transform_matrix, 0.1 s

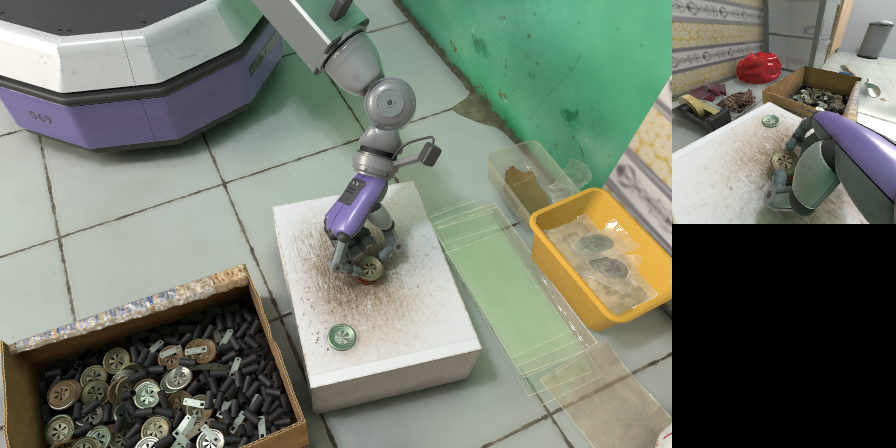R 657 -399 129, 45 -31 -83, -57 -82 0, 12, tips 17 25 104, 17 71 105, 7 33 78, -8 29 70, -17 31 62. Camera 756 -793 816, -21 54 -82, 93 36 0
matrix: 0.684 -0.572 0.453 0.657 -0.479 -0.820 -0.312 -0.399 0.550 -0.004 -0.835 0.129; gripper: 0.012; thumb: 0.017 0.025 0.104; index: 0.017 0.071 0.105; middle: 0.007 0.033 0.078; ring: -0.008 0.029 0.070; little: -0.017 0.031 0.062

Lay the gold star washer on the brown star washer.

matrix: 0.689 -0.572 0.445 0.652 -0.478 -0.820 -0.315 -0.397 0.545 0.004 -0.838 0.119; gripper: 0.008; thumb: 0.018 0.027 0.103; index: 0.017 0.067 0.104; ring: -0.008 0.029 0.069; little: -0.017 0.032 0.063
